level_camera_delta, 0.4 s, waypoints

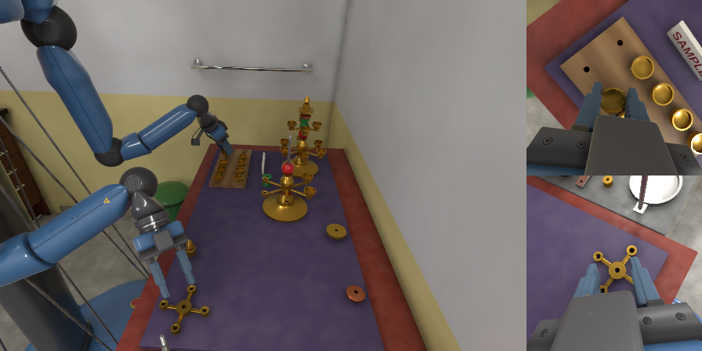R -167 512 381, 40 74 -54, -81 0 -59, 44. L -135 528 1023, 37 88 29, 63 -1 -78, 35. Base. Camera 596, 1 54 84, 100 -2 0

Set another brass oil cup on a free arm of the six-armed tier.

R500500500 L534449360500528501490 B500500500
